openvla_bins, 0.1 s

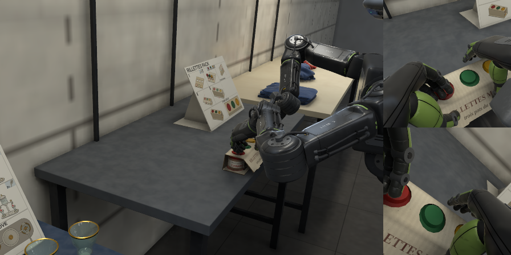R 208 68 1480, -14 91 38, -89 -29 36, 96, tips 15 -13 122, 21 106 124, 4 106 125, -12 107 122, -28 102 104. L 200 63 1356, 30 68 67, 82 17 -55, 29, tips 15 -25 124, 21 -69 125, 4 -69 125, -12 -70 121, -28 -71 109. Base. Camera 1427, 5 -94 -34

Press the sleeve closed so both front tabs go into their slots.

128 128 128 128 128 128 236 128 128 128 128 128 128 128 128 128 128 128 128 128 128 128 128 128 129 128 128 128 78 128 128 128 128 128 128 128 128 128 128 128 128 128 128 128 128 128 128
